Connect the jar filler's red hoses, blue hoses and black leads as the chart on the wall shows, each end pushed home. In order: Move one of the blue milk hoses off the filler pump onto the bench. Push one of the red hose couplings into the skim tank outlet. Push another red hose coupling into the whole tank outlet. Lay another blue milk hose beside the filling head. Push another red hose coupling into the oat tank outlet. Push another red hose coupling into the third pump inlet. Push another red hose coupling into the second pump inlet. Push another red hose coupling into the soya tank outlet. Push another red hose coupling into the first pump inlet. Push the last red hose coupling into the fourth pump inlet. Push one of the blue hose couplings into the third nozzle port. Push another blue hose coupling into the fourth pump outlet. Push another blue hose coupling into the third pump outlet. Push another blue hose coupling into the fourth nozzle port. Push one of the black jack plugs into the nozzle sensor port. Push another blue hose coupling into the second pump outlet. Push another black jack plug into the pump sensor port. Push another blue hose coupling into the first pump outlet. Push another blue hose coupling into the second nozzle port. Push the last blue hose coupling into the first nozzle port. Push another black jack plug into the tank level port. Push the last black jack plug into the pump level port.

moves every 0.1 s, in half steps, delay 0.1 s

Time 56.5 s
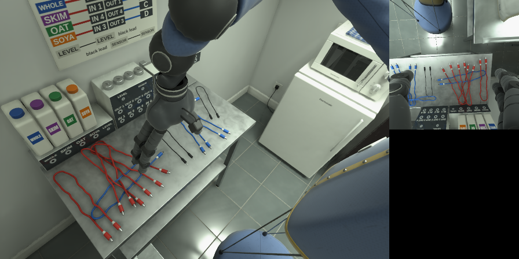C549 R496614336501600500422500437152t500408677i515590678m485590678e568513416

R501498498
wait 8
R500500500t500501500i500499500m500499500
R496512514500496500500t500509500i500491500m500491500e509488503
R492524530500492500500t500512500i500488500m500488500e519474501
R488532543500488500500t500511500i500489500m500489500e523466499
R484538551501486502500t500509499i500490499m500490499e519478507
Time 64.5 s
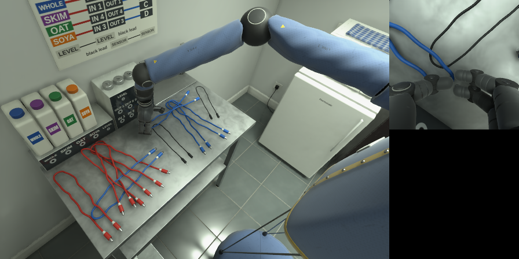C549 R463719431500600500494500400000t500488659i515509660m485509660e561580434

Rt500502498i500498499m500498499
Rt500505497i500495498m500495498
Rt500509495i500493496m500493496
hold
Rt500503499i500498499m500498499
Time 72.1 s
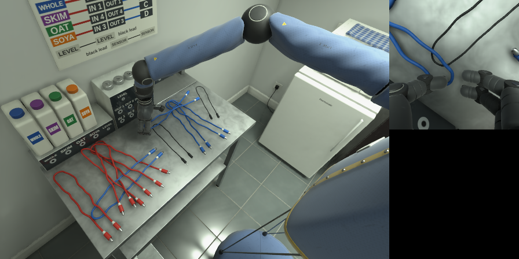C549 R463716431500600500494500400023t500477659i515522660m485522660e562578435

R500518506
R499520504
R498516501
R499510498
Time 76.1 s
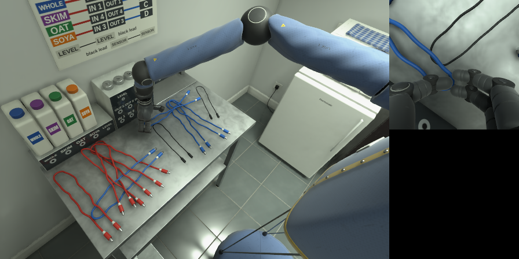C549 R463715431500600500494500400000t500486659i515505660m485504660e562578435

R507406489
R507400489
R510398493
R515394493m500492496
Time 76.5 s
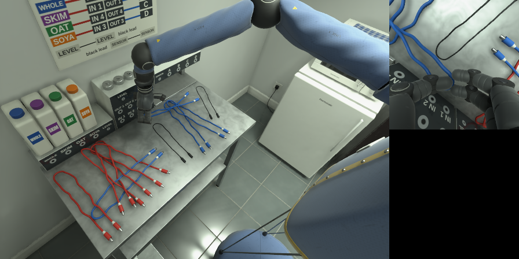C549 R465695429499600500494500400000t500486659i515505660m485504660e566564439

R517392495
R517388495e520432502
R519388494e520426498
R519386494
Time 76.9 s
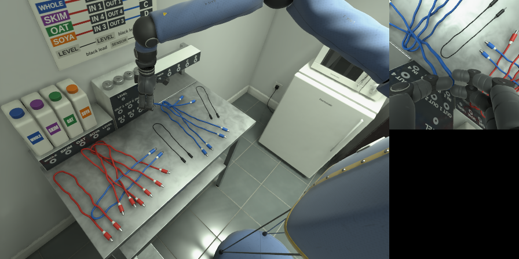C549 R468672429499600500494500400000t500486659i515505661m485504660e572549442

R520388496
R517388495e519434488
R517388495e519414473
R517388495e520414471
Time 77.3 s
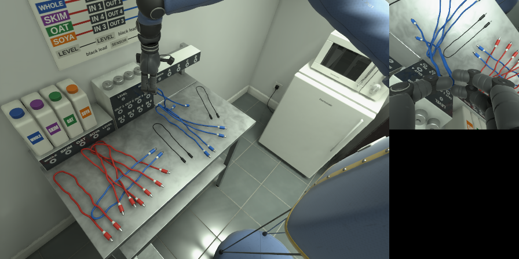C549 R472648428499600500494500400000t500486659i515505661m485504660e579532442

R519388494e520430477
R517392495t500510494e520428469
R515398495e517424459
R515406493e514438464
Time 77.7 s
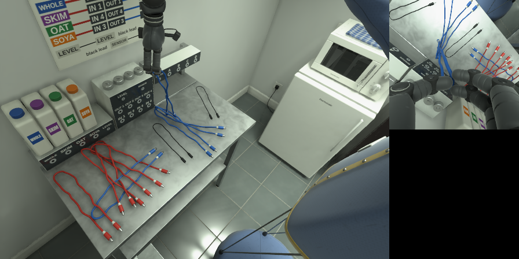C549 R476623428499600500493500400000t500486659i515506662m485505661e586513436

R511428495e510462476
R507454496
R503478497
R499492498
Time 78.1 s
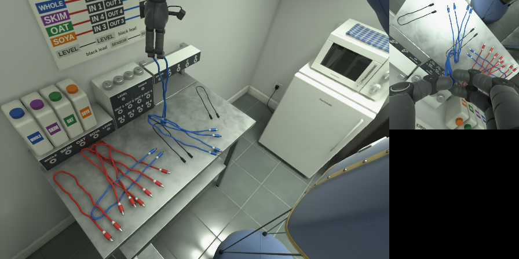C549 R479608427499600500493499400000t500486659i515506662m485505661e590502431

hold
hold
hold
hold
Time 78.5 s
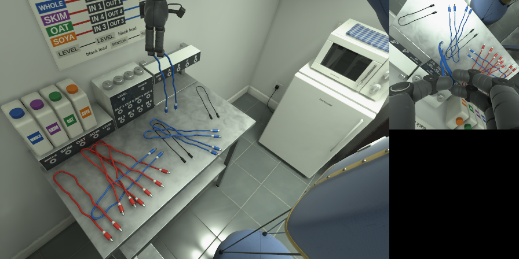C549 R479607428500600499493499400000t500486659i515505661m485505661e590502431

hold
R500498494
hold
hold
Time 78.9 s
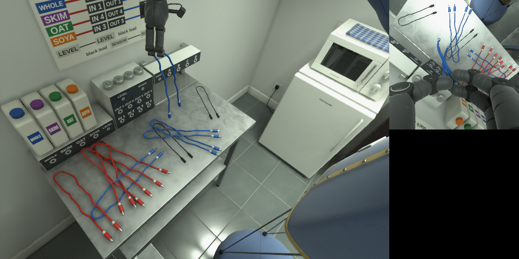C549 R479607427500600499493499400000t500486659i515505661m485505661e590502431

hold
hold
hold
hold
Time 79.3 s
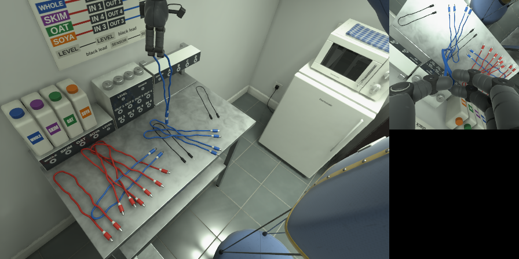C549 R479607427500600499493499400000t500486659i515505661m485505661e590502431

hold
hold
hold
hold
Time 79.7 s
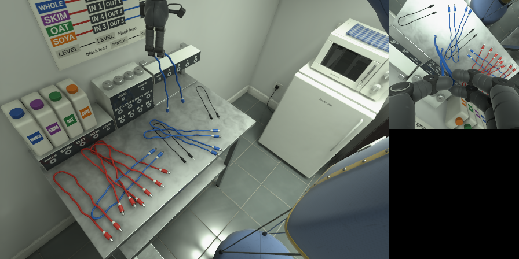C549 R479607427500600499493499400000t500486659i515505661m485505661e590502431

hold
hold
hold
hold
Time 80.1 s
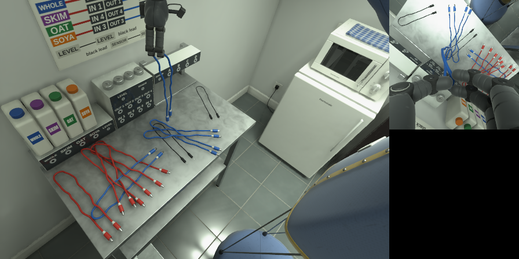C549 R479607427500600499493499400000t500486659i515505661m485505661e590502431

hold
hold
hold
hold
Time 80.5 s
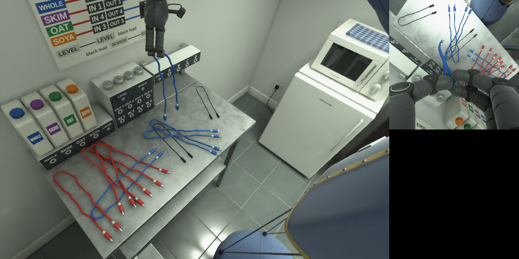C549 R479607427500600499493499400000t500486659i515505661m485505661e590502431

hold
hold
hold
hold
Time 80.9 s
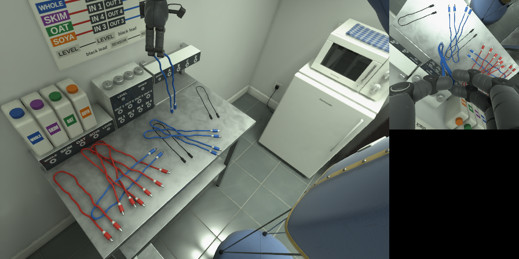C549 R479607427500600499493499400000t500486659i515505661m485505661e590502431

hold
hold
hold
hold
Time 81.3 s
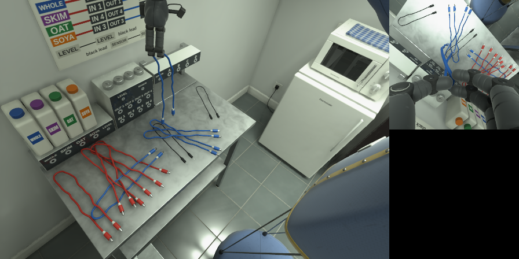C549 R479607427500600499493499400000t500486659i515505661m485505661e590502431

hold
hold
hold
hold
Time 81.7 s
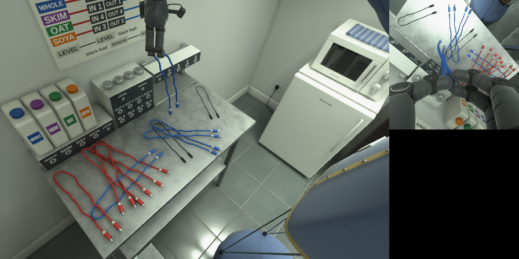C549 R479607427500600499493499400000t500486659i515505661m485505661e590502431

hold
hold
hold
hold
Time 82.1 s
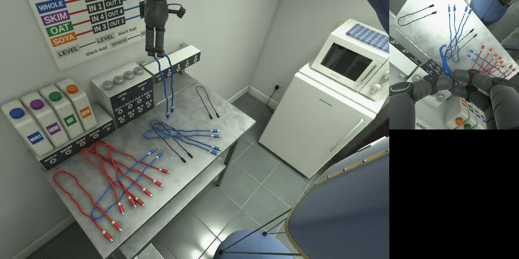C549 R479607427500600499493499400000t500486659i515505661m485505661e590502431

hold
hold
hold
hold
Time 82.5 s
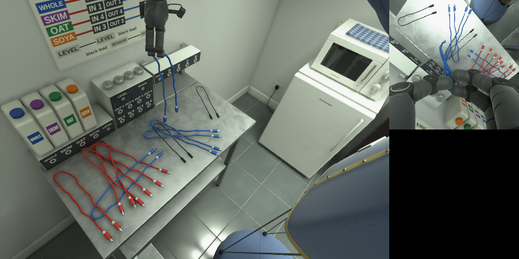C549 R479607427500600499493499400000t500486659i515505661m485505661e590502431

hold
hold
hold
hold
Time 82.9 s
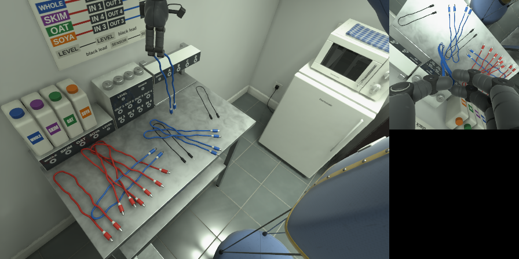C549 R479607427500600499493499400000t500486659i515505661m485505661e590502431

hold
hold
hold
hold
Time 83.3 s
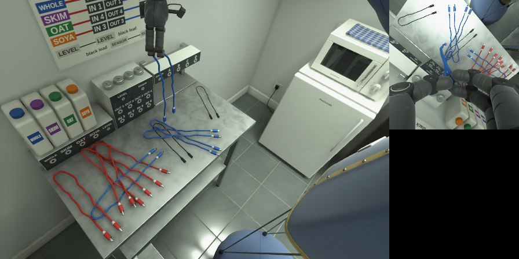C549 R479607427500600499493499400000t500486659i515505661m485505661e590502431

hold
hold
hold
hold
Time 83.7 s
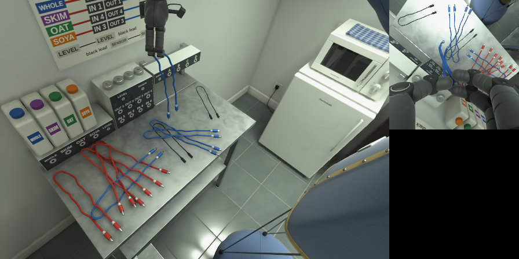C549 R479607427500600499493499400000t500486659i515505661m485505661e590502431

hold
hold
hold
hold
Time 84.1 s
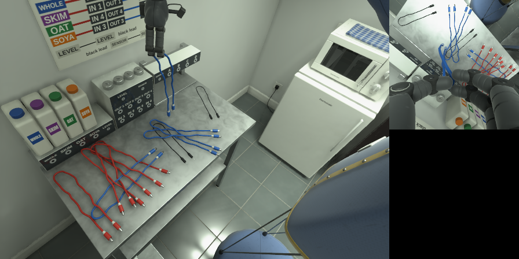C549 R479607427500600499493499400000t500486659i515505661m485505661e590502431

hold
hold
hold
hold
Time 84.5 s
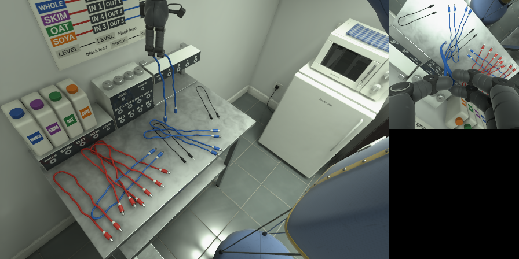C549 R479607427500600499493499400000t500486659i515505661m485505661e590502431

hold
hold
hold
hold
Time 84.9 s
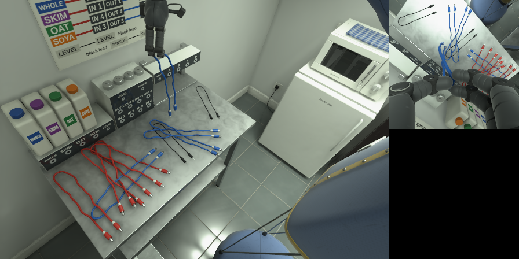C549 R479607427500600499493499400000t500486659i515505661m485505661e590502431

hold
hold
hold
hold
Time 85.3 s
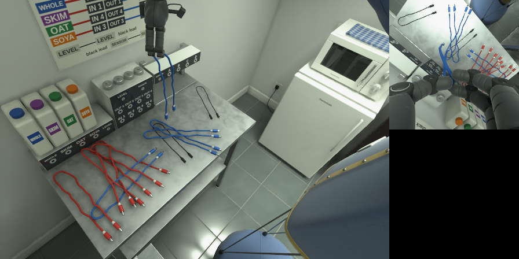C549 R479607427500600499493499400000t500486659i515505661m485505661e590502431

hold
hold
R517496501502508499500
R539496505502516499500
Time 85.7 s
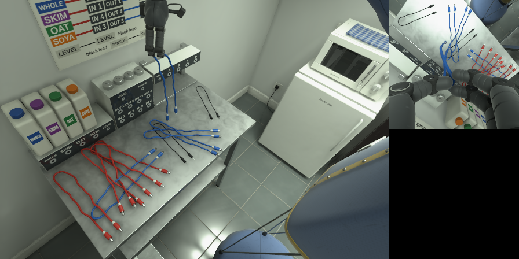C549 R479607427500600499493499400000t500486659i515505661m485505661e590502431

R561498509500526500500e550482529
R579500514500534500500e567478534
R594498515500540500500e578492552
R601498517500542500500e583504560
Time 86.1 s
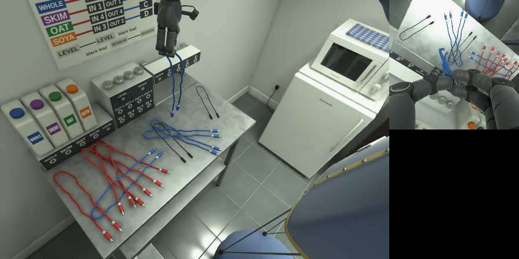C549 R491607430499600500475500403000t500486659i515505661m485505661e602498438

R602498519499544498500e585502554
R599500518498544499500e585484533
R599500516498544499500e588484528
R600498514499544498500e588500536
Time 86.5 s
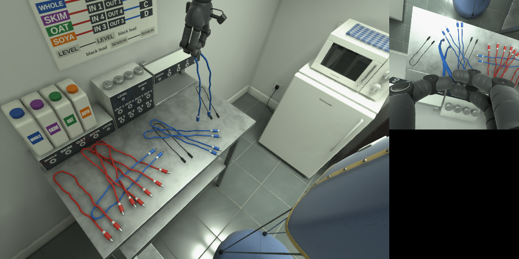C549 R514608435499600500444500417000t500486659i515505661m485505661e623496449

R603498517499544498500e589512540
R604498519499544498500e591514537
R602500519499544498500e590514533
R596504519499544498500e585532539
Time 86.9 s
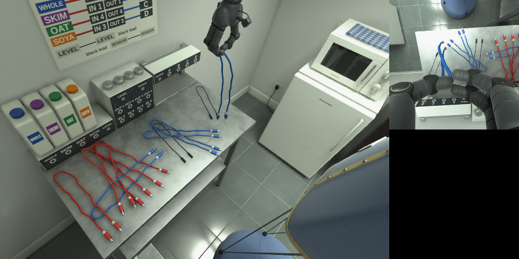C549 R537608439499600501419499441000t500486659i515505661m485505661e644497457

R578526524499544496500
R547554530497540497500
R492576528499526498500
R446588523501512498500e439552525
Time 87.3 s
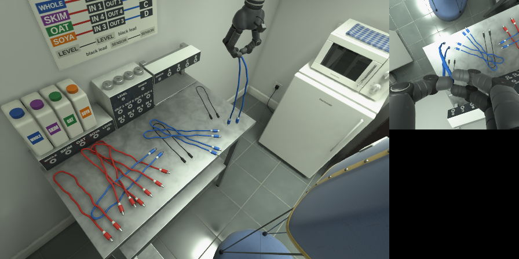C549 R554614445499600500404499470000t500486659i515505661m485505661e659505465

R422592519e417550517
R419590516e416552513
R422588517e419556510
R424586519e423558507
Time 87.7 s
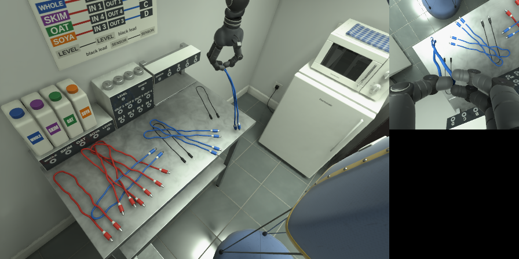C549 R540635450501600500403501476000t500486659i515505661m485505661e642516469

R422590519e420564503
R422592517501500504500e421566501
R419592516e420568497
R424592517e420570493
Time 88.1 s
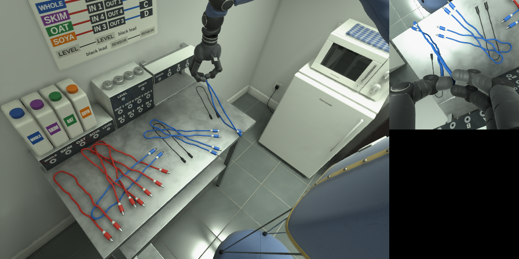C549 R524656455501600500403501476000t500486659i515505661m485505661e624529469

R427594516e424574490
R429596515e425578487
R434598516e428578484
R438602515
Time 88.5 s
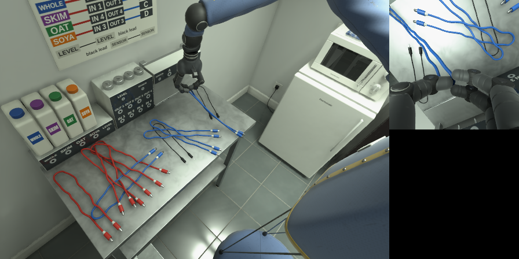C549 R508677460501600499403501476000t500486659i515505661m485504661e606544466

R441604512
R443604513e433590472
R447600512e433586466
R454592508e447582470
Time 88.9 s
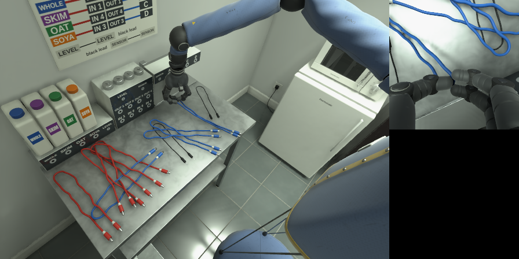C549 R495701463501600499403501476000t500486659i515505661m485504661e591562461

R470574503e464570477
R487554500e479550486
R496526499
hold
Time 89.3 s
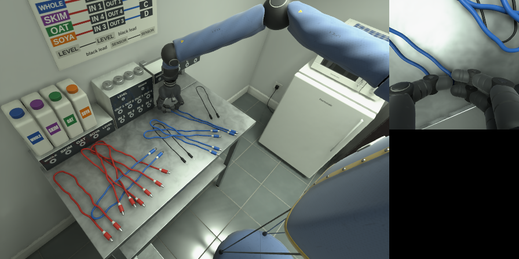C549 R488718465501600500403500476000t500486659i515505661m485504661e583575456

hold
hold
hold
hold
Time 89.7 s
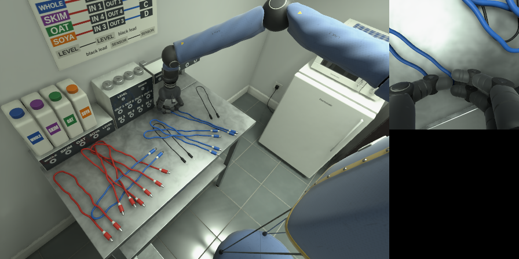C549 R488719465500600500403500476000t500486659i515505661m485504661e583576456

R499498498
hold
R499498498
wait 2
Ri500492495
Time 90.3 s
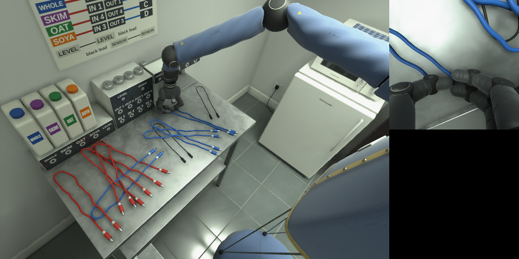C549 R488719465500600500403500476000t500486659i515505661m485504661e583576456

Rt500506496i500498497m500498497
Rt500497498i500509499m500509499
Rt500491500i500516500m500516500
Rt500489500i500517500m500517500
Rt500492501i500511501
